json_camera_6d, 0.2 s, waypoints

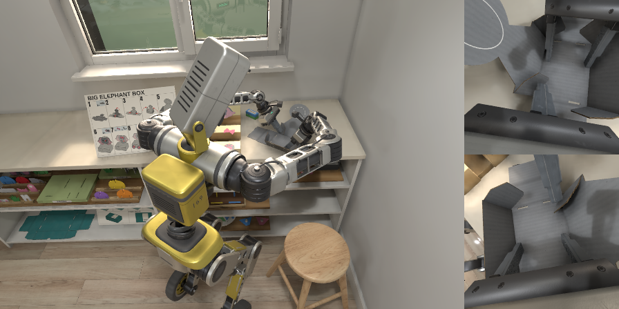R 280 -56 1391, -39 44 81, 57 -58 59, 76. L 236 -124 1441, 57 71 41, -55 70 -45, 0. Base. Camera 923, -5 -74 -67
{"right": {"position": [0.280, -0.056, 1.391], "rotation": [-0.722, -0.691, 0.023, 0.569, -0.575, 0.587], "gripper": 0.076}, "left": {"position": [0.236, -0.124, 1.441], "rotation": [0.610, -0.033, -0.791, -0.549, 0.703, -0.452], "gripper": 0.000}, "base": [0.000, 0.000, 0.000]}

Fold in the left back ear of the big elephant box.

{"right": {"position": [0.281, -0.052, 1.395], "rotation": [-0.725, -0.688, 0.028, 0.569, -0.576, 0.587], "gripper": 0.076}, "left": {"position": [0.187, -0.157, 1.453], "rotation": [0.623, 0.039, -0.782, -0.533, 0.753, -0.387], "gripper": 0.000}, "base": [0.000, 0.000, 0.000]}
